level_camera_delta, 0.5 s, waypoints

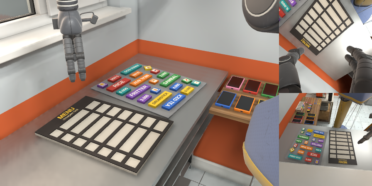R -209 351 813, 0 100 0, 27 0 -96, 134, tips 0 -79 177, 15 77 178, -15 77 178. Base. Camera 661, 0 49 87, 100 0 0

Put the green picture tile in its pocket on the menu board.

R562535564501517500465t500514500i500477500m500477500 B500500500
